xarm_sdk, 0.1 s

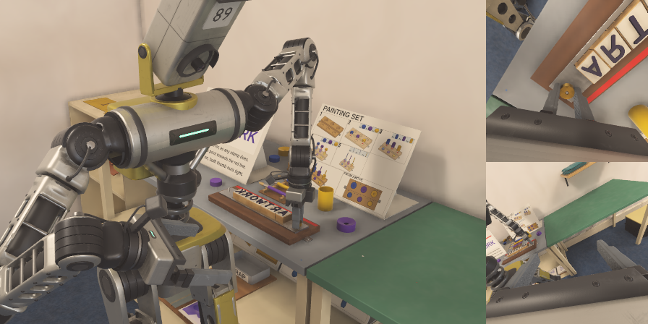R 388 -172 1141, 10 92 -38, 97 -18 -18, 110. L 25 415 842, 0 0 -100, -48 88 0, 26. Base. Camera 974 -579 1579, -72 59 -37, 64 77 0
right.set_servo_cartesian([387.8, -171.8, 1141.1, -154.6, -64.9, 56.4])
right.set_gripper_position(850)
left.set_servo_cartesian([24.9, 415.4, 842.2, -179.9, 0.2, -151.2])
left.set_gripper_position(199)
base.move(0.0, 0.0, 0.0)

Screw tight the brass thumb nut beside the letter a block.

right.set_servo_cartesian([388.0, -172.0, 1141.0, -154.6, -64.9, 56.4])
left.set_servo_cartesian([24.9, 415.6, 842.4, -179.9, 0.2, -157.0])
left.set_gripper_position(3)
base.move(-0.1, 0.0, 0.0)
